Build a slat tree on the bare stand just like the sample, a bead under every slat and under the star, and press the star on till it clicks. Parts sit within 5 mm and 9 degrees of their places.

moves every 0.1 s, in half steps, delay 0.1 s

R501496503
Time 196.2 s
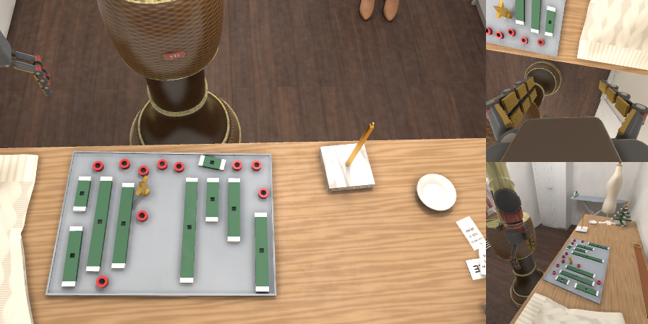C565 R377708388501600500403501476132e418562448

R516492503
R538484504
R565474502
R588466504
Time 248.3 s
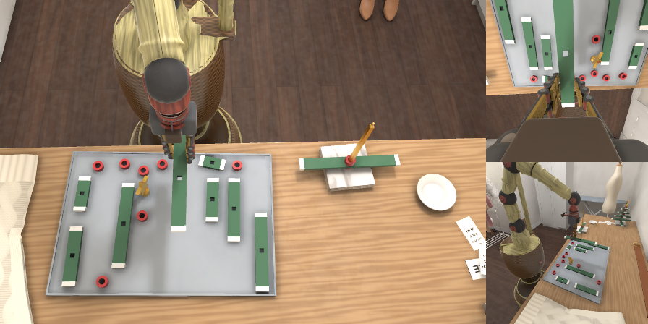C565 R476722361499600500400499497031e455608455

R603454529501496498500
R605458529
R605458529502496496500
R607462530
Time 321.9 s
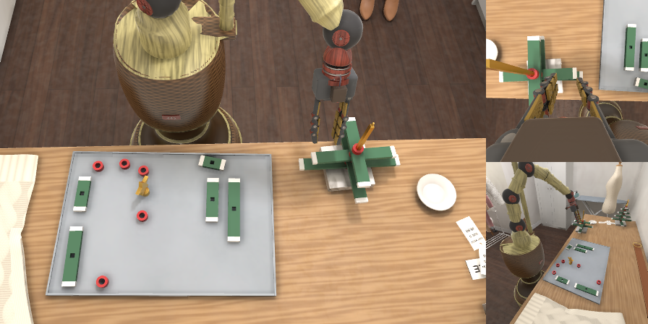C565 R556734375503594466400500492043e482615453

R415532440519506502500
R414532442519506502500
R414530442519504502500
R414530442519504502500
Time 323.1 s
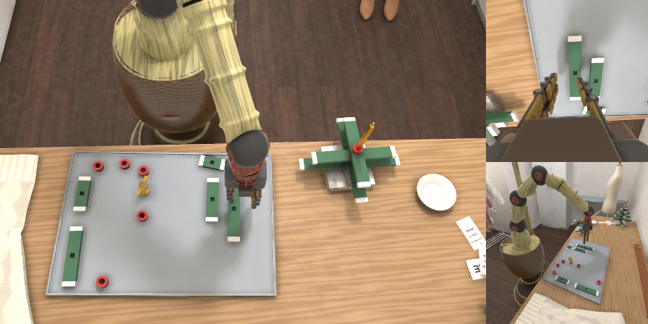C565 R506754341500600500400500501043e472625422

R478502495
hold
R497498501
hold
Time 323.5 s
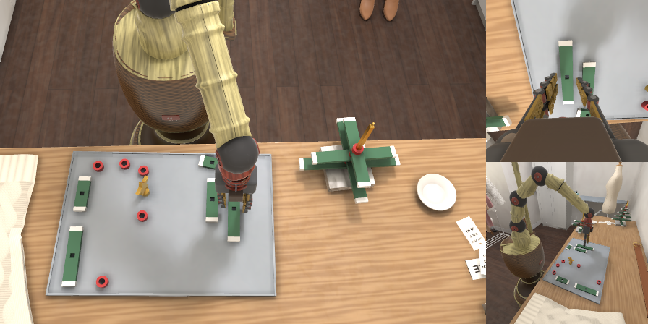C565 R503755340500600500400500501043e471625421

hold
hold
R497512503
R497530503
R498536504
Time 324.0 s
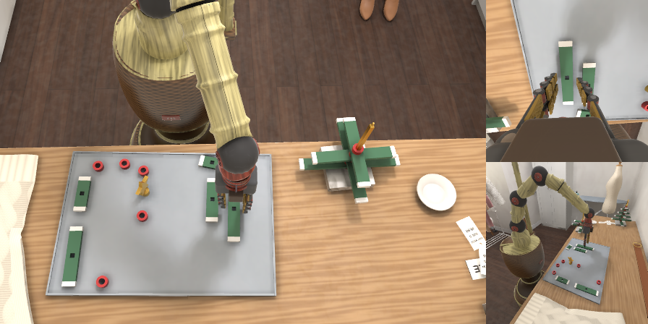C565 R503757340500600500400500501043e472627420

R499530502
R499522502
R497516503
R497506503
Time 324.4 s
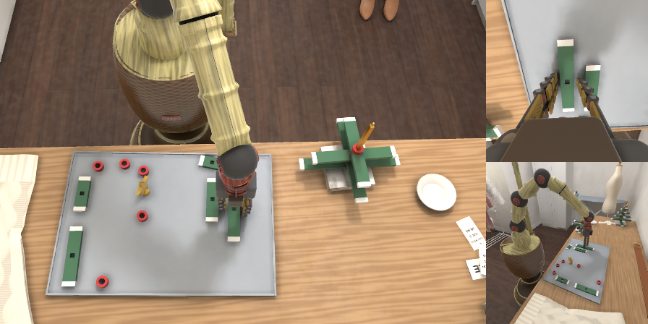C565 R503763340500600500400500501043e473629417

hold
hold
R499496502501500498460
R499496502501500498460
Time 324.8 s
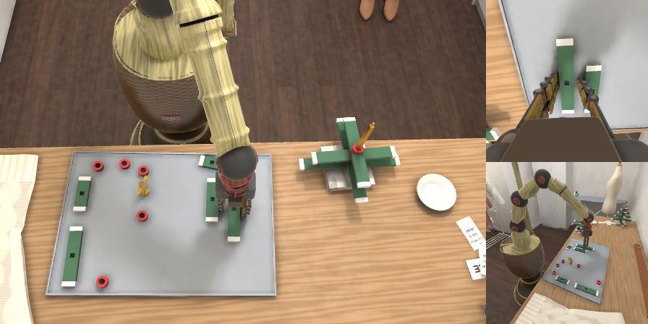C565 R503764340500600500400500501043e473629417

R497498501500500500460
hold
R499496502
hold
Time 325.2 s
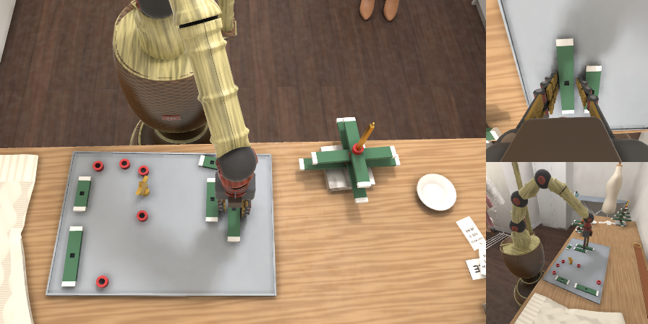C565 R503764340500600500400500501037e473629417

R499496502500500500463
hold
hold
hold
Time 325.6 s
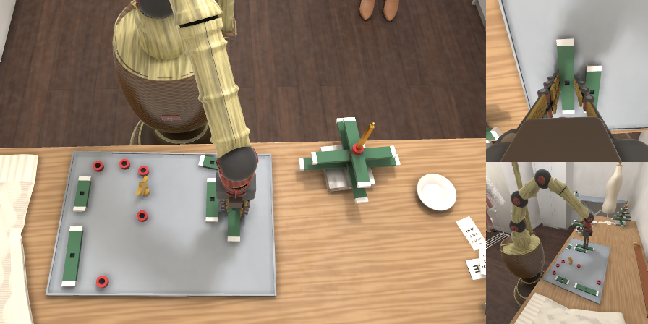C565 R503764340500600500400500501031e473629417

hold
hold
R498472504
R502444505
R514412508498494499500
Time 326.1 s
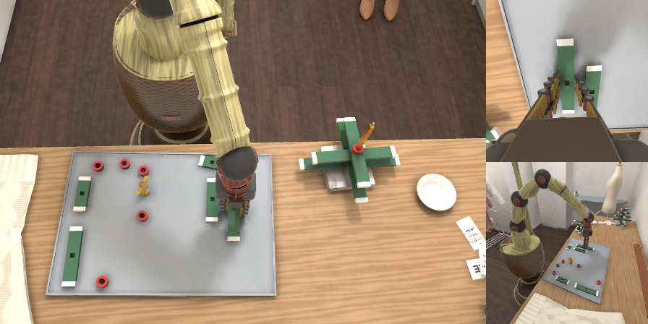C565 R504761340500600500400500501031e472627419

R526400516500488500500
R538402519500476500500
R546416520502466501500
R546432520502462501500
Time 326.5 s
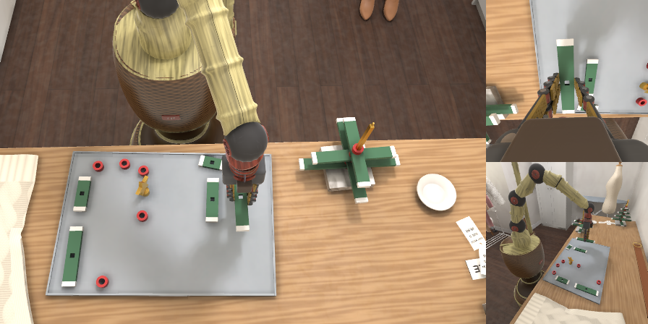C565 R510743343500600499401500488031e472620428

R544440520502460501500
R544442520500460500500
R543442521501460498500
R542444523501460498500
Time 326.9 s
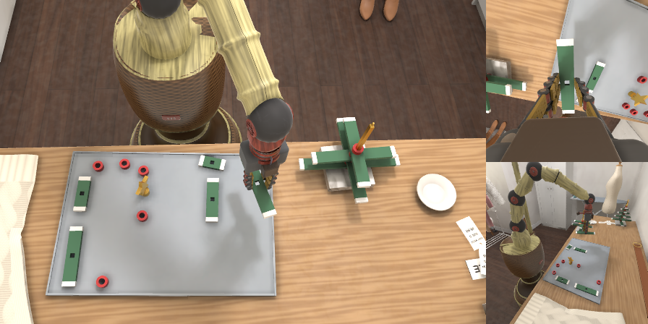C565 R520730347500600499408499461031e474618433

R543442521500460500500
R546442520500462500500
R545446522500462500500
R548446521501460498500
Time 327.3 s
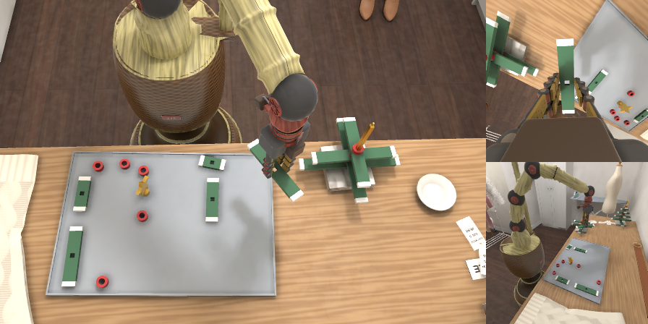C565 R529719351500600500423500436031e476616436

R547446523501460498500
R549450524500460500500
R549452524500462500500
R550454525500462500500
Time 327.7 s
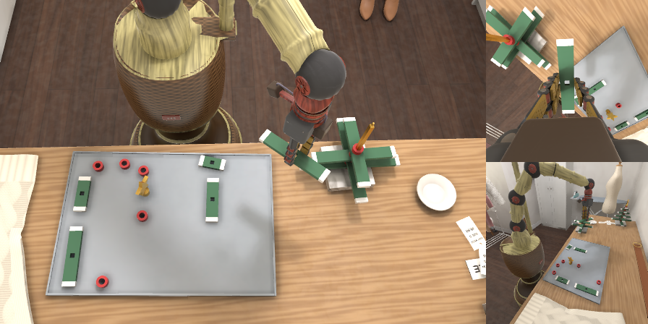C565 R540709356500600499445500417031e478615439

R552456525500460500500
R554458526501460498500
R556462527501460498500
R558468528500462500500
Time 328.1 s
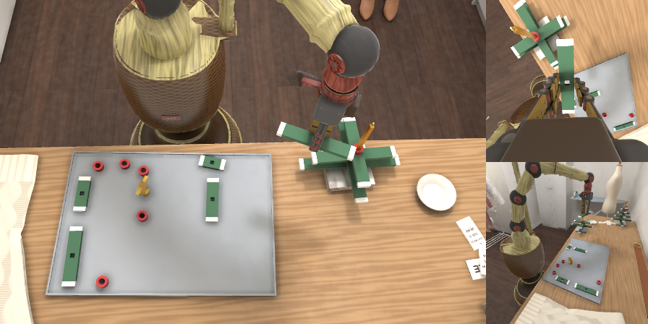C565 R551701360500600500471500404031e483616439

R562470528500462500500
R569478533501460498500
R574486535501462498500
R580498538500470500500
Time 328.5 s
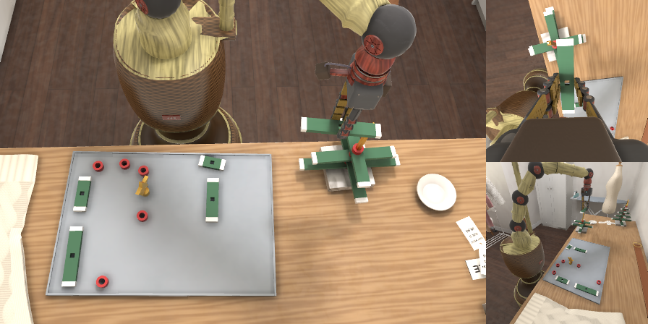C565 R565696366500600500499500400031e490618439

R582508537500482500500
R566516529501492498500
R543514521
R517506512
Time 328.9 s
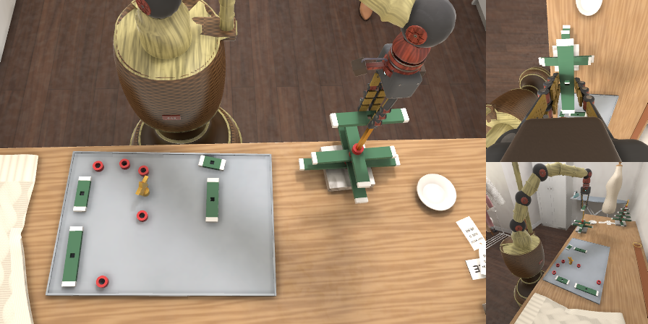C565 R581699373500600500511500401031e499623438

R502496505499500497500
R497494503
hold
hold
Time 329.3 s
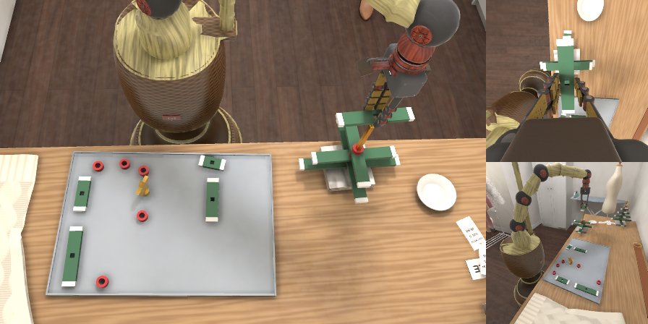C565 R582699373501600500511500401031e499623438

R499498502
hold
R499498502
hold
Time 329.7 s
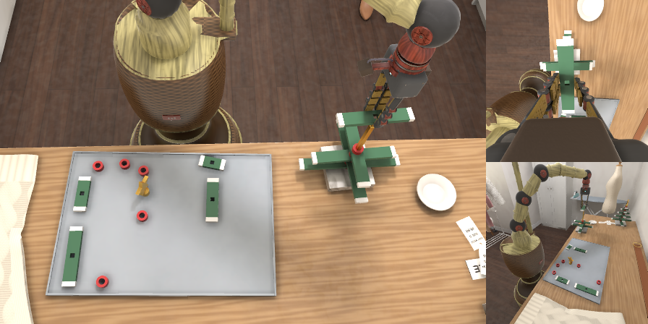C565 R583699373501600500511500401031e499623438

hold
hold
R496504498
R497514497
R497522497
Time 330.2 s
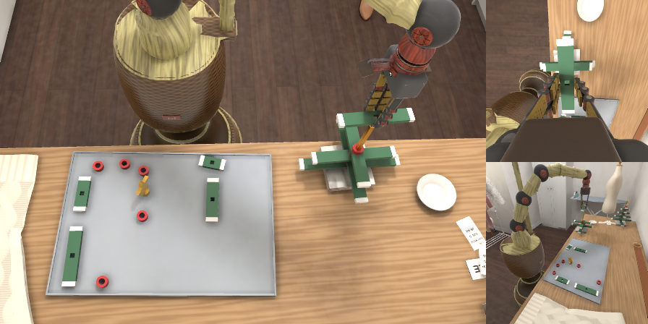C565 R583700373501600500511500401031e499623438

R497522501
R498522504
R498518504
R497510503
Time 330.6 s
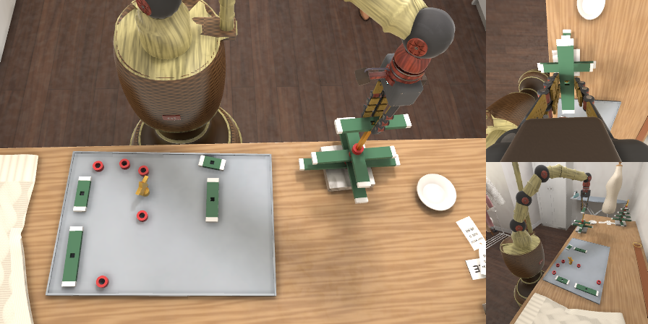C565 R583706373501600500511500401031e500624437

hold
hold
hold
R497510501
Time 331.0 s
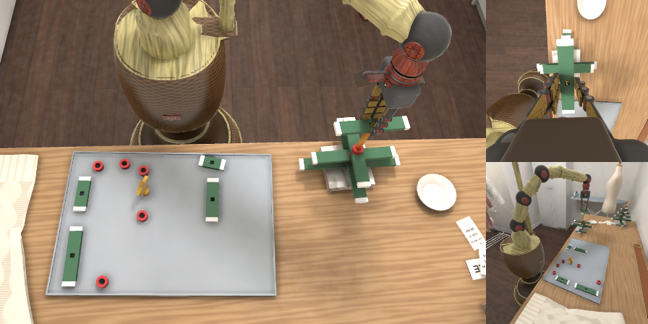C565 R583707373501600500511500401031e499624437

R497526501
R497546503
R497558503
R497570503
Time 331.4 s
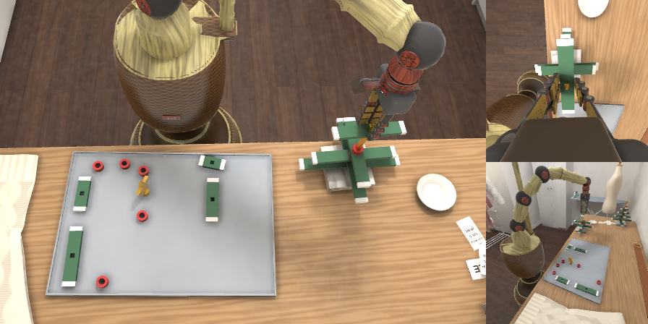C565 R583716372501600500511500401031e501626437

R497576501
R497568503
R497552503
R497534503
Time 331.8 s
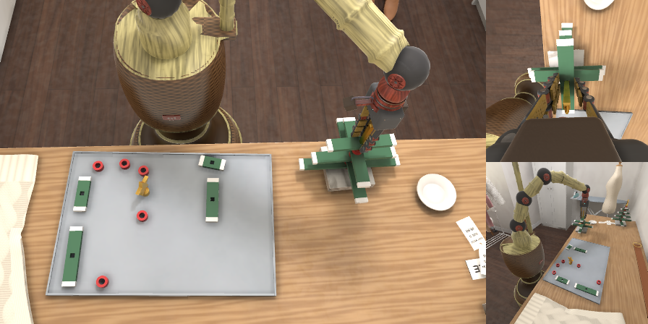C565 R583731372501600500511500401031e503629435

R497522503
R497510501
hold
hold
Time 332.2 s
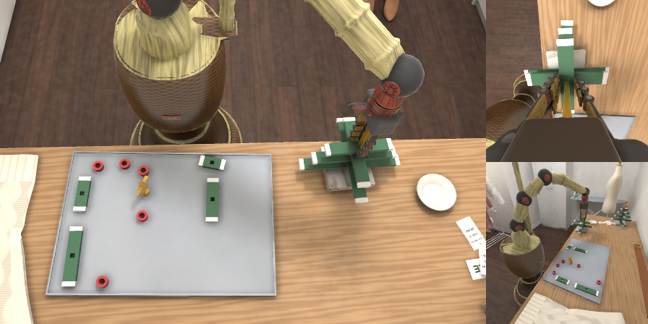C565 R583734372501600500511500401031e504630434

R497496503500500500512
hold
hold
hold
hold
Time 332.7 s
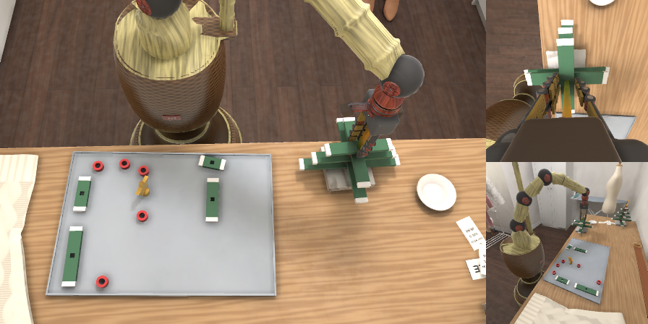C565 R583734372501600500511500401042e504630434

hold
R497494501
R491482500
R480470500
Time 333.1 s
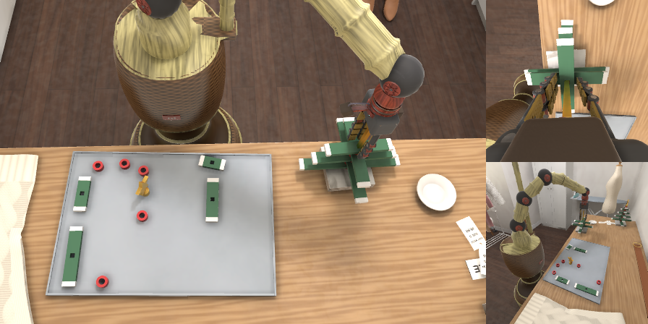C565 R582733372500600500511500401044e503629434

R452466499
R422474498
R397486496
R387494498499502502500
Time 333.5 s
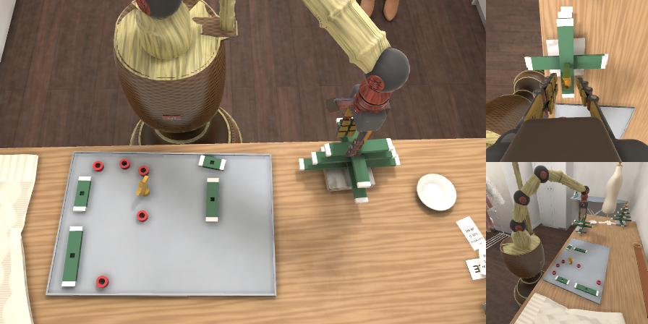C565 R568729372501600500511500401044e493623438

R383498498499506502500
R384502499501508503500
R383502498501510503500
R383504498501510503500
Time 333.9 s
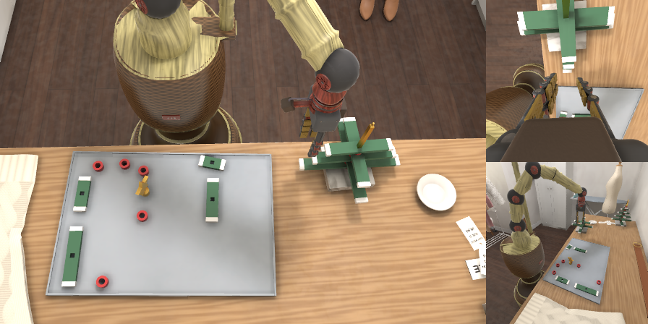C565 R544730371501600500506500400043e480616442

R383502498499510502500
R383502498499510502500
R383502498499510502500
R381502497501510503500
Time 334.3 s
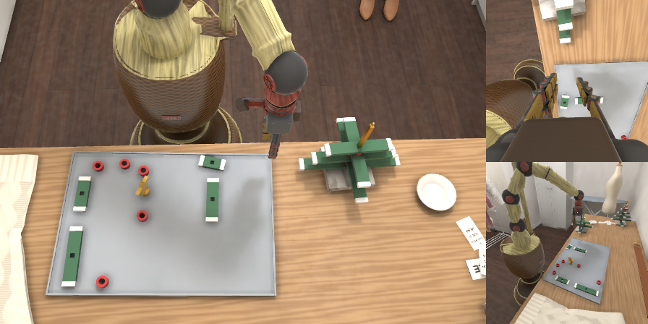C565 R520731370501600500498500400043e468612448

R381502497501510503500
R383502498499512502500
R383502498499512502500
R382502500499510502500
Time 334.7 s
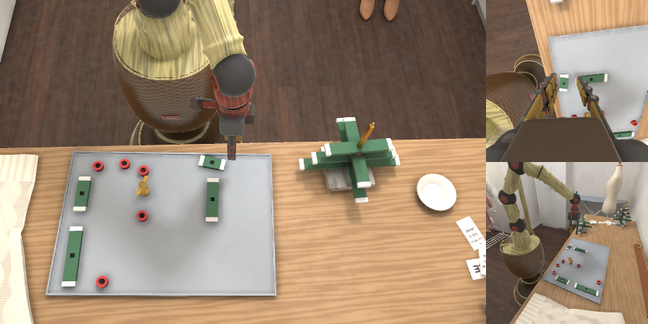C565 R496732369501600500490500400043e459610453

R381504497501510503500
R381506497501510503500
R382510495500510504500
R383516498500510504500
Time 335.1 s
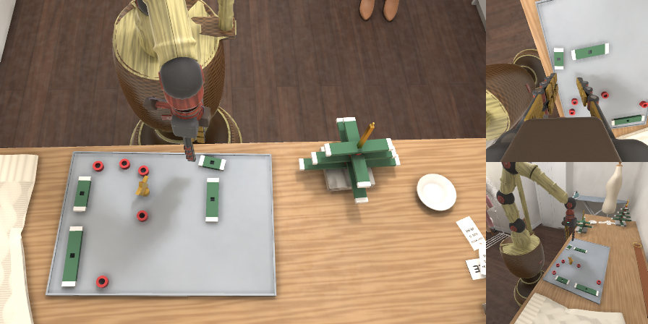C565 R472734369501600500483500401043e453609456

R385524497498510504500
R389532499499508502500
R400544497
R416550498501502503500
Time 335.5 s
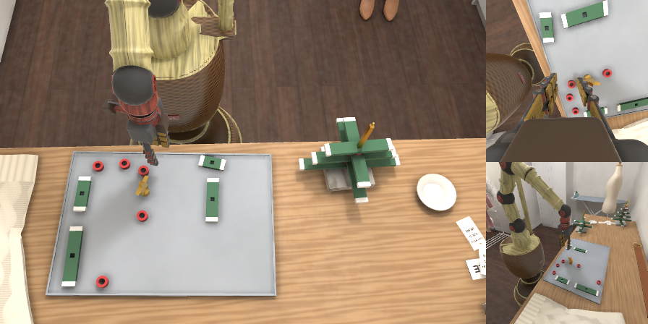C565 R449741368502600500478500402044e449610453

R440546497
R461534498498502504500
R482518501
hold
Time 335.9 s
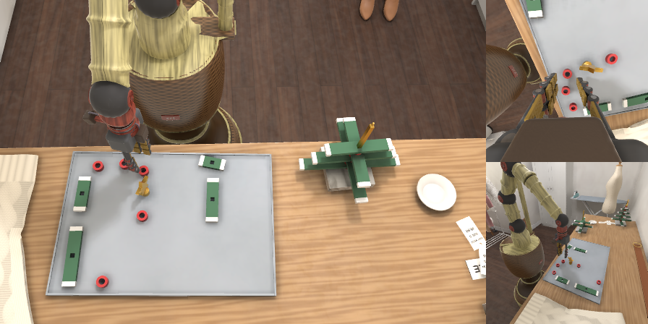C565 R441749368500600500477500403044e446612448

hold
hold
R501514498
R505532498
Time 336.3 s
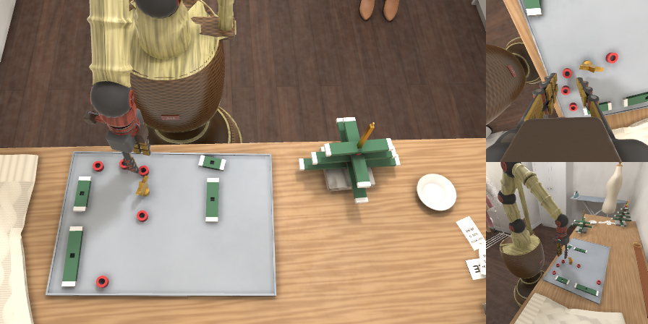C565 R441750368500600500477500403043e446613447

R504548500
R502550501
R499542502
R499530502
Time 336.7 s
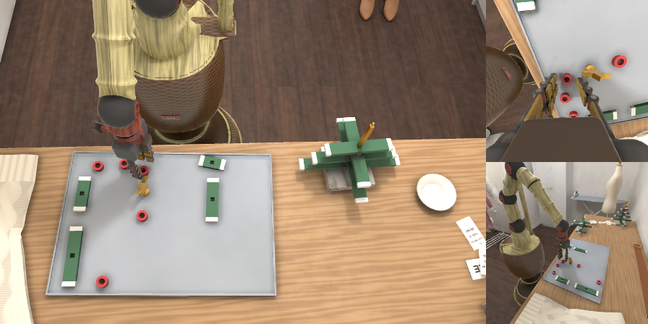C565 R442760367500600500477500403043e446616441

R498522504
R499516502
R497508501
hold
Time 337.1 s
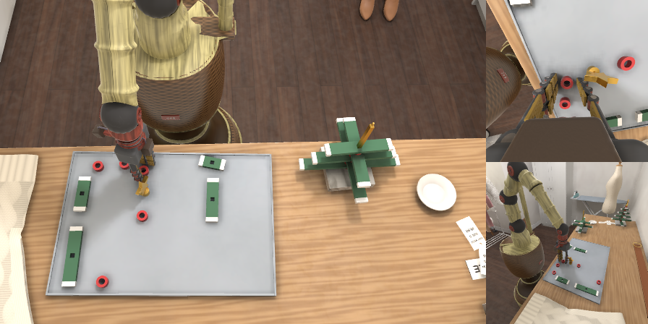C565 R442764367500600500477500403043e446618438

hold
R499496502500498500460
R499496502500498500460
R499498502500500500460
hold
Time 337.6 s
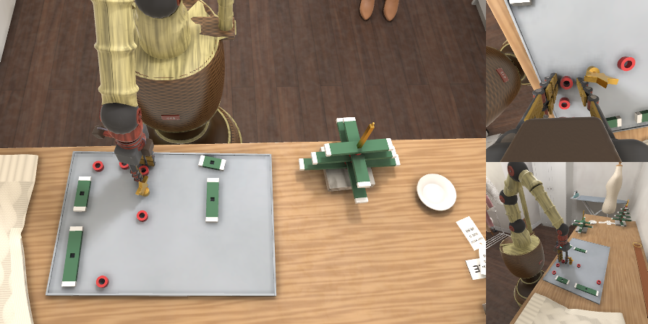C565 R441764367500600500478500402044e446618438

hold
R499496502500500500460
R499496502500500500464
hold
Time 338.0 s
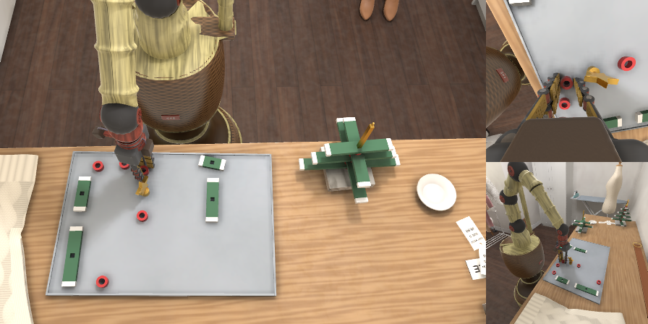C565 R441764367500600500477500403026e446618438

hold
hold
hold
hold
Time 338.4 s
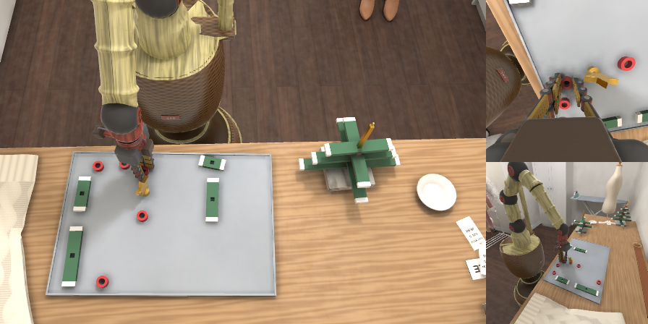C565 R441764367500600500477500403025e446618438

R498476510
R496452518
R498432525
R503426528
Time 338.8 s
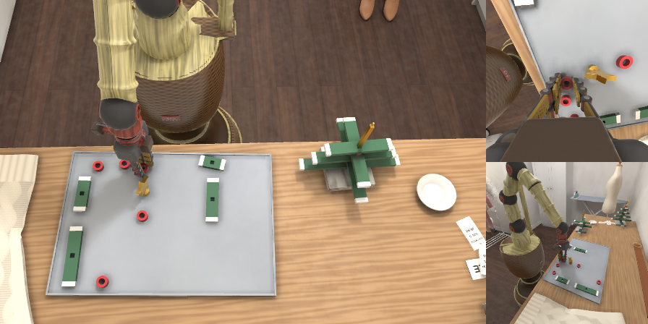C565 R441758369500600500477500403025e446614446

R525430522
R553436515
R579446509
R597450504
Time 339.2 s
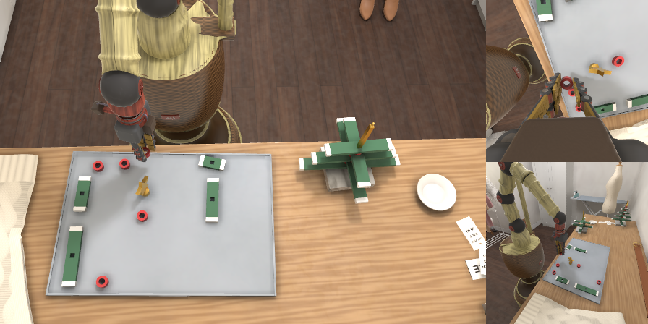C565 R448745373499600500477499403025e449610457

R605454501501498498500
R605456501
R605458501500498496500
R605458501
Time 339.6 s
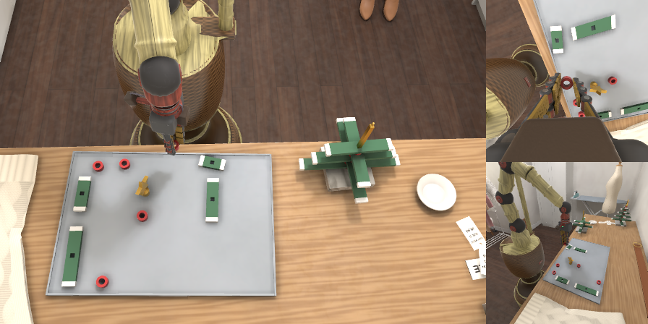C565 R470736373498600500478499402025e453609460

R605458501502498496500
R606458499501498498500
R605460501501498498500
R605458501
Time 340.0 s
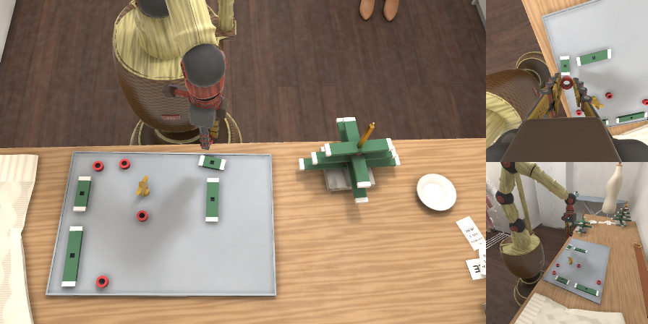C565 R492728373498600500480499402025e457608458

R605458501502498496500
R605458501
R606458499499496497500
R607458501
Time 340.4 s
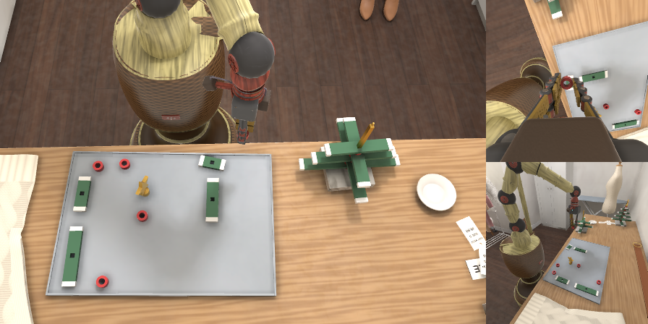C565 R514719373499600500481500402025e464609454

R607460501
R605460501501498498500
R603462500
R603460500
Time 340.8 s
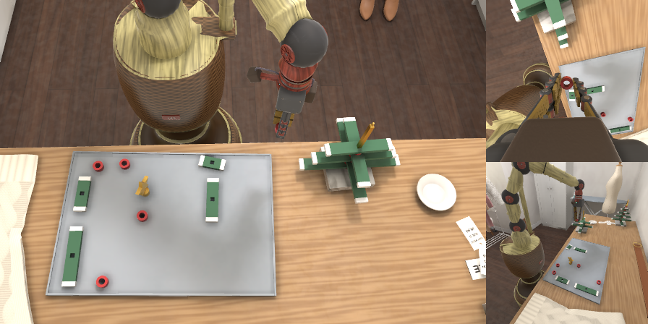C565 R536711372499600500483500401025e473611449

R604462503499498497500
R604464503
R604466503501498498500
R604468503501498498500
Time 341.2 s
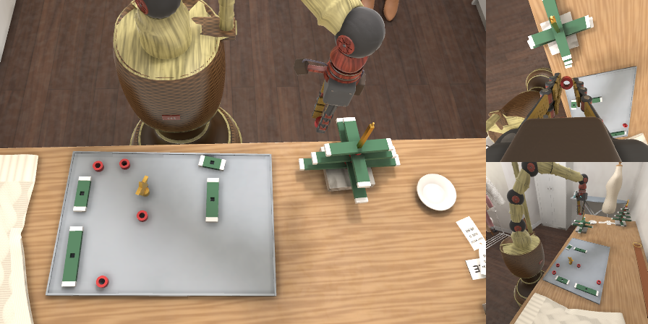C565 R558704372499600500484499401025e486616443

R598474502
R588482504
R566486503
R544492504
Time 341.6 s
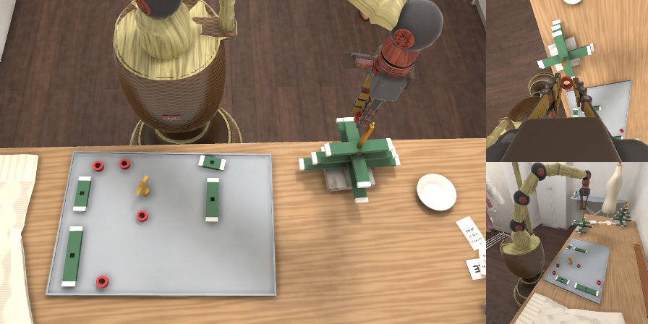C565 R579699372499600500485500401025e498623438

R521494503
hold
hold
hold
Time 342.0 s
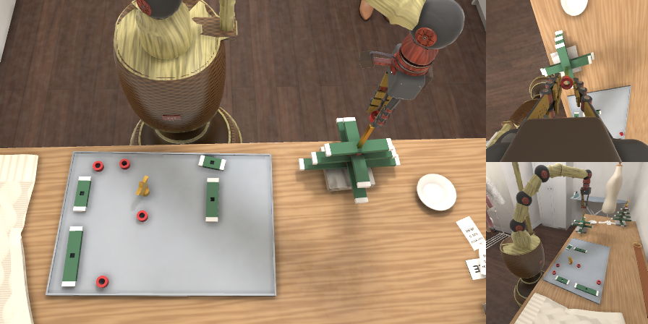C565 R583699373499600500485500401025e500624438

hold
hold
R499504502
R500512500
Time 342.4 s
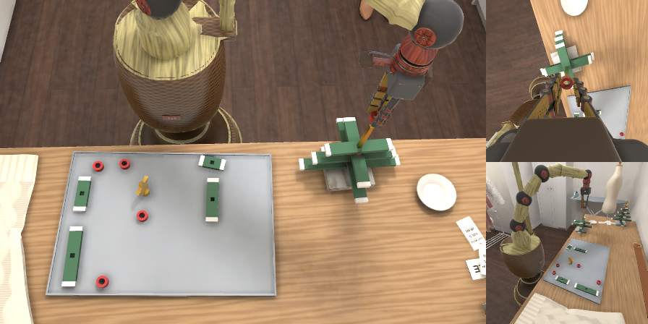C565 R583699372499600500485500401025e500624437

R500518500
R497516501
R497516503
R497516503
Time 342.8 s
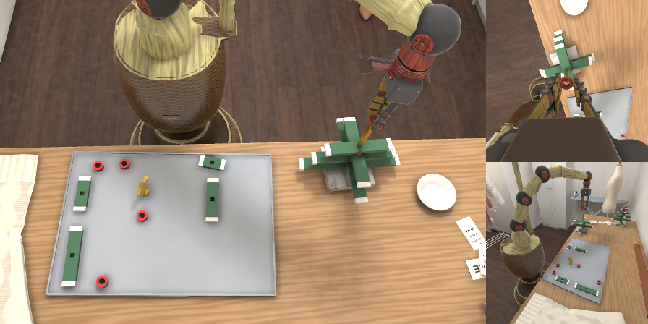C565 R583703372499600500485500401025e500625437

R497516503
R497514503
R497508503
hold
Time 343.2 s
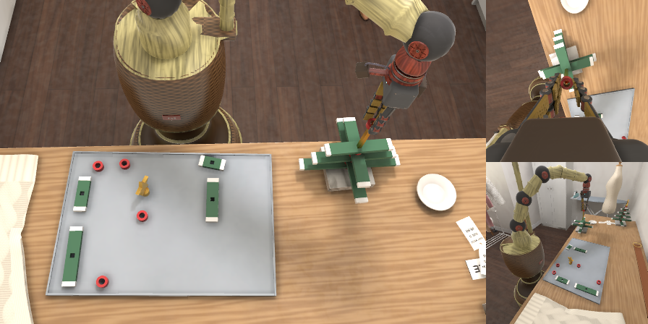C565 R583707372499600500485500401025e501625437

hold
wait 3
R497494503
hold
hold
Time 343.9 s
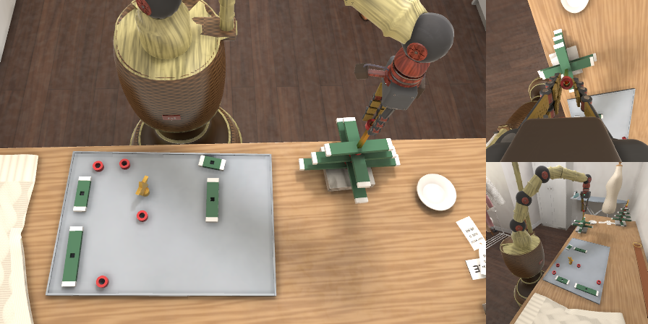C565 R583707372499600500485500401025e500625437

hold
R497510503
R497524501
R497540501
